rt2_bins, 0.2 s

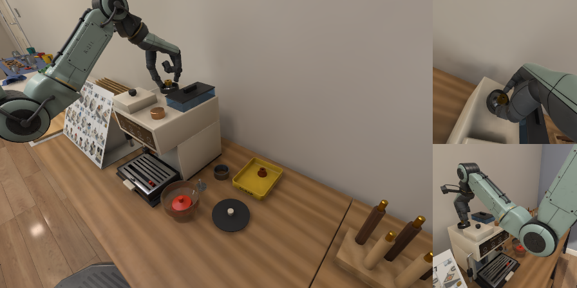R 637 -107 1041, 0 0 -100, 91 -40 0, 24, tips 19 26 148, 19 87 149, 8 52 85, -14 50 76. Camera 83 -630 1309, 68 42 -60, 49 -87 -6

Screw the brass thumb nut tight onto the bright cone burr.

0 128 128 128 129 128 188 210 128 129 128 128 128 128 128 128 128 128 127 129
